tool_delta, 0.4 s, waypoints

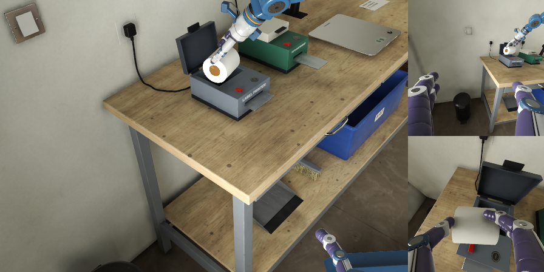R 10 569 1027, -55 77 32, 42 -8 90, 64, tips 0 -47 145, 12 21 144, -12 47 147. L 93 551 333, -58 18 80, 81 4 58, 126, tips 0 75 145, 12 -74 147, -12 -74 147. Camera 1680, -5 66 75, 100 7 0

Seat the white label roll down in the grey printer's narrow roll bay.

R511564543482498522485t500520498i500500500m500473497 L500500500
